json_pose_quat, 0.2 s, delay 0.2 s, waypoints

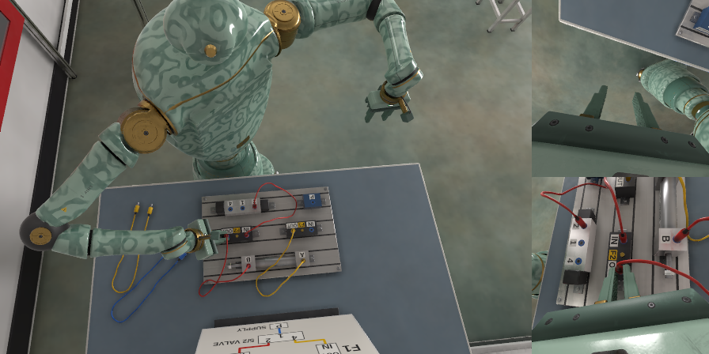R 337 -262 876, 24 54 -81, 91 -41 0, 12. L 420 341 1020, 1 0 -100, -58 -81 0, 46. Base. Camera 535 -291 1904, -23 25 -94, 70 72 2
{"right": {"position": [0.337, -0.262, 0.876], "rotation": [0.167, -0.797, -0.518, -0.261], "gripper": 0.012}, "left": {"position": [0.420, 0.341, 1.020], "rotation": [0.000, -0.952, 0.306, -0.006], "gripper": 0.046}, "base": [0.000, 0.000, 0.000]}

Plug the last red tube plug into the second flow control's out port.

{"right": {"position": [0.336, -0.262, 0.865], "rotation": [0.166, -0.798, -0.518, -0.260], "gripper": 0.000}, "left": {"position": [0.420, 0.342, 1.020]}, "base": [0.000, 0.000, 0.001]}
